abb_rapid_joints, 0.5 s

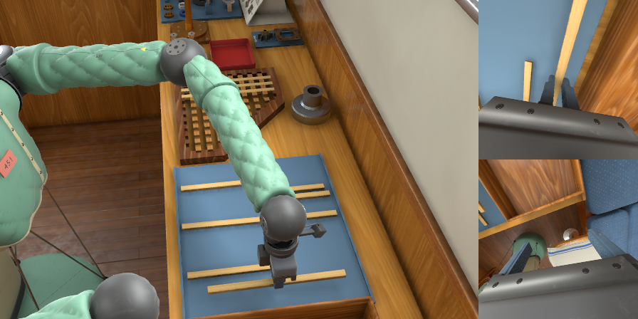R joints 7 106 8 112 110 -97 23, 567 -610 1074, 0 0 -100, 0 -100 0, 110. L joints 104 -9 -103 63 109 -82 76, 805 -339 912, 0 -1 -100, 12 -99 1, 15. Torso joints 510. Base. Camera 705 -942 1871, 2 71 -70, 100 -2 0
T_ROB_R: MoveAbsJ [6.7,105.9,7.7,111.5,109.7,-97.0,22.9], vmax, fine, tool0;
T_ROB_R: g_MoveTo 110.0;
T_ROB_L: MoveAbsJ [103.7,-8.9,-103.0,63.0,108.7,-82.1,75.9], vmax, fine, tool0;
T_ROB_L: g_MoveTo 14.7;
Set_torso [509.9];
Set_base [0.0,0.0,0.0];

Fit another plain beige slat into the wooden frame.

T_ROB_R: MoveAbsJ [6.8,105.8,7.6,111.4,109.6,-97.0,22.8], vmax, fine, tool0;
T_ROB_L: MoveAbsJ [106.6,4.3,-104.0,79.9,108.6,-80.2,78.7], vmax, fine, tool0;
T_ROB_L: g_MoveTo 0.0;
Set_base [0.0,-0.1,0.0];
